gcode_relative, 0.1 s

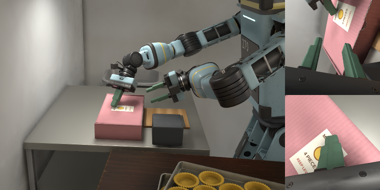R 635 99 79, 32 59 -74, 88 -47 0, 0. L 484 134 136, 91 0 -41, -41 1 -91, 36. Base. Camera 494 1331 580, 2 -94 -35, -100 -3 3

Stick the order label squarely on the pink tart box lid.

T1 G91 G1 X-2.6 Y-0.2 Z2.0
T2 G91 G1 X-3.6 Y4.4 Z3.7 A0.0 B0.0 C0.4 S44.4
